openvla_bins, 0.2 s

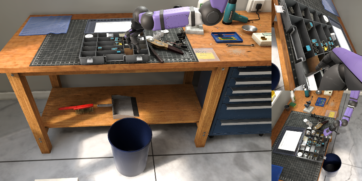R -8 -225 1228, 23 75 62, -60 -40 69, 30, tips 15 12 122, 15 78 123, 6 36 87, -9 31 78, -18 32 70. Camera 1594, 0 -77 -64

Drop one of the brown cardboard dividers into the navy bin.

122 120 134 142 127 152 57 128 130 128 128 123 128 128 128 128 128 128 128 128 128 128
